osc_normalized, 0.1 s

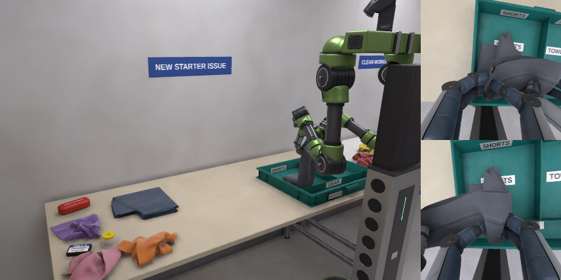R 384 -56 259, 25 9 -96, 3 -100 -8, 1, tips 0 -8 141, 12 9 144, -12 11 144. L 386 48 286, 26 -7 -96, -2 -100 7, 0, tips 0 6 140, 12 -10 144, -12 -10 144. Base. Camera -779 1350 815, 82 -49 -28, -51 -86 0

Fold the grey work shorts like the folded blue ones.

[0.000, 0.000, 0.000, 0.000, 0.000, 0.000, 1.00, 0.000, 0.000, 0.000, 0.000, 0.000, 0.000, 0.000, 0.000, 0.000, 0.000, 0.000, 0.000, 0.000, 0.000, 0.000, 1.00, 0.000, 0.000, 0.000, 0.000, 0.000, 0.000, 0.000, 0.000, 0.000, 0.000, 0.000, 0.000]
